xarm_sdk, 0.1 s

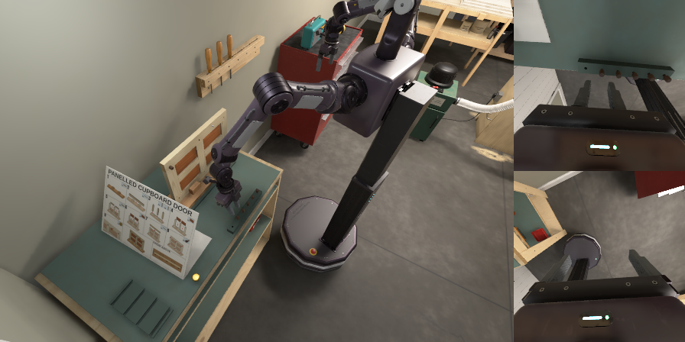R 430 -276 330, 0 0 -100, 0 -100 0, 110. L 187 615 114, -25 -7 -97, 26 -97 0, 31. Base. Camera -257 997 1050, 43 -48 -76, -71 -70 5
right.set_servo_cartesian([430.4, -275.6, 330.2, 180.0, 0.1, 0.0])
right.set_gripper_position(850)
left.set_servo_cartesian([187.0, 615.3, 114.3, -179.9, 15.1, 14.8])
left.set_gripper_position(241)
base.move(0.0, 0.0, 0.0)

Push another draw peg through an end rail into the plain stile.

right.set_servo_cartesian([430.4, -275.4, 330.2, 180.0, 0.1, 0.0])
left.set_servo_cartesian([178.4, 608.0, 103.6, -180.0, 20.1, 14.8])
base.move(-0.1, 0.0, 0.0)
